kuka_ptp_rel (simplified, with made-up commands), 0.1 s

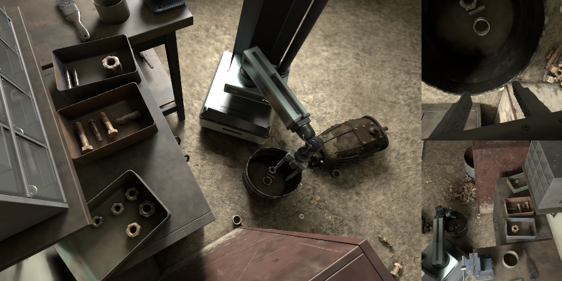R joints -46 5 -28 -81 74, 528 322 325, 44 -21 -87, 44 90 0, 70. Torso joints 49. Camera 906 -47 1490, -35 -5 -93, -29 95 6

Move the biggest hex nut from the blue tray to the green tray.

PTP_REL {A1 0.03, A2 0.0, A3 0.06, A4 0.00, A5 -0.04}
SET_torso({t1 4.1})
